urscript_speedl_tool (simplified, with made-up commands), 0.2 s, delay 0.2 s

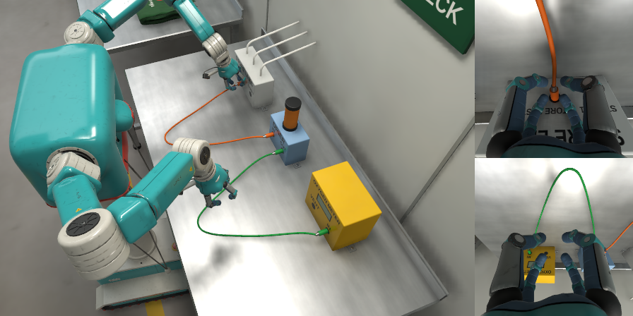R -51 884 537, 28 96 9, 38 -20 90, 38, tips 0 -25 123, 26 0 123, 0 26 123, -26 0 123. L -15 1049 1149, 35 93 12, -83 25 49, 31, tips 0 23 122, 21 0 122, 0 -22 122, -22 0 122. Base. Camera 1107, -1 80 59, 100 1 0

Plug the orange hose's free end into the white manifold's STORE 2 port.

right: speedl(in_tool([0.000, 0.000, 0.000, 0.00, 0.00, 0.00]), a=5)
right: rq_move(179)
right: set_thumb([0.000, 0.000, 0.000])
right: set_index([0.000, 0.000, 0.000])
right: set_middle([0.000, 0.000, 0.000])
right: set_ring([0.000, 0.000, 0.000])
left: speedl(in_tool([0.061, 0.053, -0.183, -0.02, 0.04, 0.00]), a=5)
left: rq_move(178)
left: set_thumb([0.000, -0.005, -0.003])
left: set_index([-0.007, 0.000, 0.001])
left: set_middle([0.000, 0.005, -0.001])
left: set_ring([0.007, 0.000, 0.000])
set_base([0.000, 0.000, 0.00])
